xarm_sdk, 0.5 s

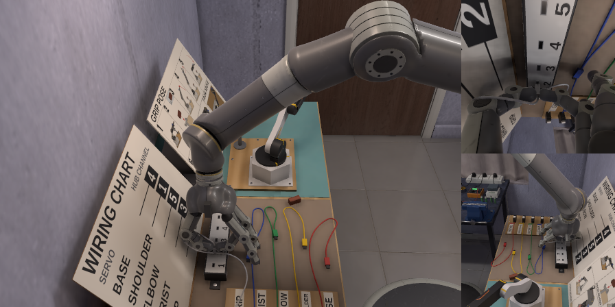R 648 311 46, -16 33 -93, -93 -37 2, 1, tips 0 -14 157, 30 95 176, 0 11 159, -30 95 176. Camera 321 830 888, 34 -66 -66, -91 -42 -5
arm.set_servo_cartesian([647.6, 311.4, 46.0, 178.5, 21.2, -68.8])
arm.set_gripper_position(8)
arm.move_thumb(0.0, -14.1, 157.0)
arm.move_index(30.3, 95.2, 176.0)
arm.move_middle(0.0, 10.7, 159.0)
arm.move_ring(-30.3, 95.0, 176.4)

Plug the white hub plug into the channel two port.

arm.set_servo_cartesian([648.8, 311.5, 47.2, 178.4, 21.2, -68.9])
arm.set_gripper_position(0)
arm.move_thumb(0.0, 0.6, 148.0)
arm.move_index(30.3, 94.9, 176.1)
arm.move_middle(0.0, -12.2, 143.9)
arm.move_ring(-30.3, 94.9, 176.4)
